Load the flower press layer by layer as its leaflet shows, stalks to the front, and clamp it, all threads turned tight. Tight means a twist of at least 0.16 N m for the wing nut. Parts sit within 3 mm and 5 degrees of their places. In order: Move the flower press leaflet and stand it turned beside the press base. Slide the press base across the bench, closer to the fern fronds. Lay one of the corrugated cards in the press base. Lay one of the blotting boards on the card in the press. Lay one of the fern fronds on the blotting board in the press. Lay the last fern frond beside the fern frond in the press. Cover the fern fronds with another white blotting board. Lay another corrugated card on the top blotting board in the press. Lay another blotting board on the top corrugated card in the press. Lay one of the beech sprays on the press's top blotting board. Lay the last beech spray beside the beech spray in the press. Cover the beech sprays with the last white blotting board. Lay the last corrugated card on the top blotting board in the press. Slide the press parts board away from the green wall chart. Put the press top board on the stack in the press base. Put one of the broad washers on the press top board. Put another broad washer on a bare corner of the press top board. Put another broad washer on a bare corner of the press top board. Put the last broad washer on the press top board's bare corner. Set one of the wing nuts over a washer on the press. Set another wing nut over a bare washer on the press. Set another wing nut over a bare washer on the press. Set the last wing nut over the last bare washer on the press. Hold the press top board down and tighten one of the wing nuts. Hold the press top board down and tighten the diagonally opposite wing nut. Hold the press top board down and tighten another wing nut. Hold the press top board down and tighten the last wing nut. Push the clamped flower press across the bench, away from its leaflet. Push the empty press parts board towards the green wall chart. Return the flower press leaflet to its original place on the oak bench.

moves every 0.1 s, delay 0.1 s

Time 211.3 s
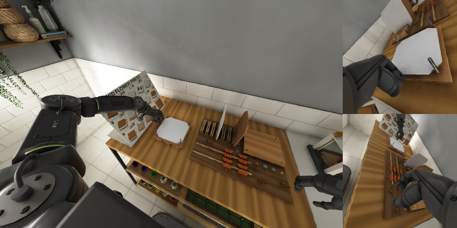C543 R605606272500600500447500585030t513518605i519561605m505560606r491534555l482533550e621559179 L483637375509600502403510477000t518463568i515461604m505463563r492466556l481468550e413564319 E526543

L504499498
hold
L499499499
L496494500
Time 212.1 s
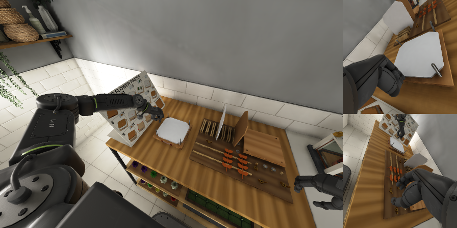C543 R605606272500600500447500585030t513518605i519561605m505560606r491534555l482533550e621559179 L482630375509600503403510477000t518463568i515461604m505463563r492466556l481468550e411561318 E526543

L499485500
hold
hold
hold
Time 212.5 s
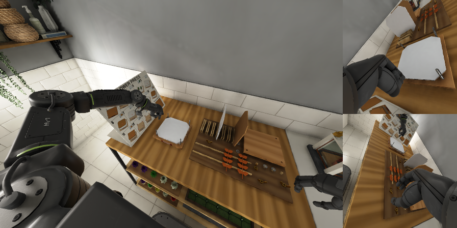C543 R605606272500600500447500585030t513518605i519561605m505560606r491534555l482533550e621559179 L482627375509600502403510477000t518463568i515461604m505463563r492466556l481468550e410559318 E526543

L500496499
L500492498
L499488499
L499486499500499499500
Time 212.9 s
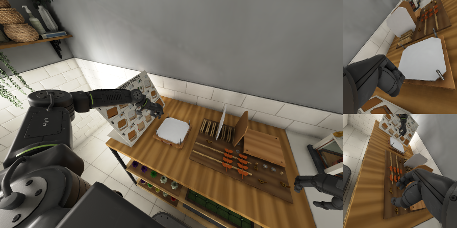C543 R605606272500600500447500585030t513518605i519561605m505560606r491534555l482533550e621559179 L482625375509600502403510477000t518463568i515461604m505463563r492466556l481468550e410558318 E526543

L499487499
L500489499
L500492499
hold
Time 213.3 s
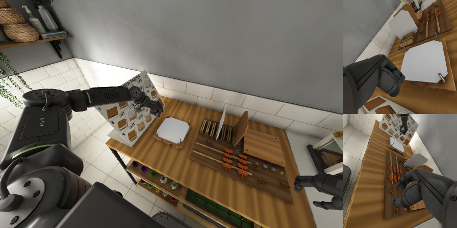C543 R605606272500600500447500585030t513518605i519561605m505560606r491534555l482533550e621559179 L482621375510599502404510476000t518463568i515461604m505463563r492466556l481468550e409557317 E526543

hold
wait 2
Lt500499505i499492502m500500503
Lt499506523i499480504m499496519
Lt496525535i502461502m499476536
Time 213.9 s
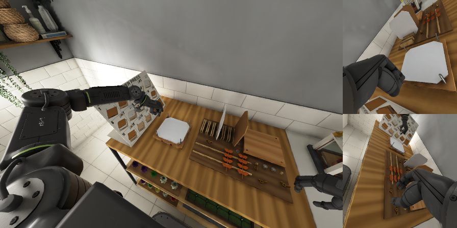C543 R605606272500600500447500585030t513518605i519561605m505560606r491534555l482533550e621559179 L482620375510599502404510476000t517462575i514455606m504464569r492466556l481468550e409557317 E526543

Lt495545530i503459499m501456537l501500500
Lt497540515m503457523
Lt499526502i504484497m500469508
Lt500511498i503493498m500484500
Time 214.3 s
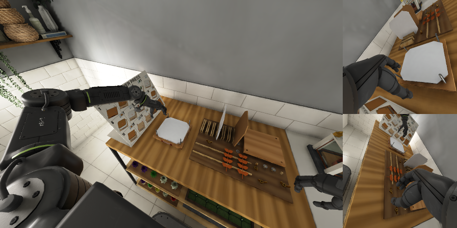C543 R605606272500600500447500585030t513518605i519561605m505560606r491534555l482533550e621559179 L482620375510599502404510476077t513506605i518415606m506418606r492466556l482468550e409557317 E526543

hold
Li501497499
L501499498t500494501i500503501m500502500
L508498494500502500500t500489501i500509501m500509500
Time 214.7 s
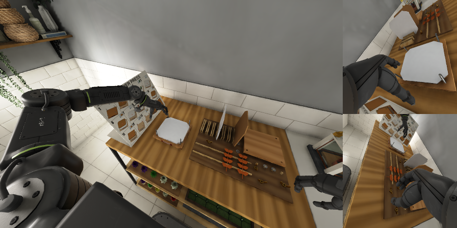C543 R605606272500600500447500585030t513518605i519561605m505560606r491534555l482533550e621559179 L482620375510599502404510476081t513509604i520412605m505411605r492466556l482468550e409557317 E526543

L518496487501504501500t499488501i500512501m500512500
L535494477501508501500t499495500i500510500m500512500
Re501499501 L550491467500511502500t500496500i500502499m500505500e520490514
L561490460500513502500t500496500i500503500m500504500e528487518
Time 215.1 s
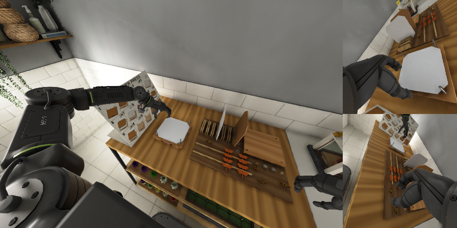C543 R605605272500600500447500585030t513518605i519561605m505560606r491534555l482533550e621559179 L493619368509600502402509484062t512499605i520424606m505424605r492466556l482468550e413555320 E526543

L566488456500514502500t500494500i500501500r500500499l500499500e536486521
L568489455500515502500t500498500e541487521
L568491454500515502500t500494500i500502500m500503500e548487521
L567498455500515502500t500501500i500501500m500501500e555490520
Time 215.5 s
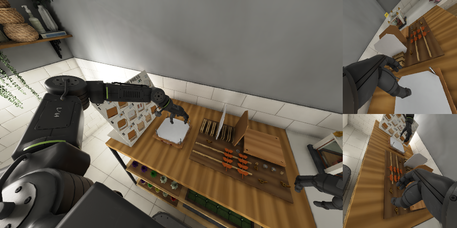C543 R605605272500600500447500585030t513518605i519561605m505560606r491534555l482533550e621559179 L517615353506600501400506502055t513494605i519426606m505427605r492466555l482467550e427549327 E526543

L566506455500515501500e561497518
L566515456500514501500m500499500e563503514
L565523456500514501500e567510510
L565528457500514501500
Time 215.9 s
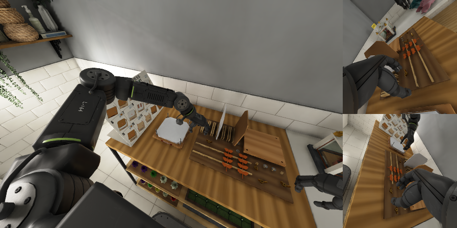C543 R605605272500600500447500585030t513518605i519561605m505560606r491534555l482533550e621559179 L541619337503600500402503520056t512495605i519426606m505427605r492466555l482467550e449549333 E526543

L564529457501514501500
L561529459501513501500e568527493
L557526462501512501500e565525487
Re501499501 L545521470500510500500e551522486
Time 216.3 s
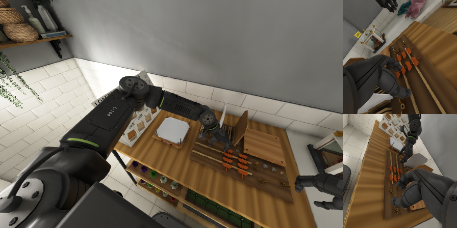C543 R605605272500600500447500585030t513518605i519561605m505560606r491534555l482533550e621559179 L563630323500600500407500536056t512495605i519426606m505427605r492466555l482467550e474558331 E526543

L531514478500507500500e535518488
L516508488e519512493
hold
hold
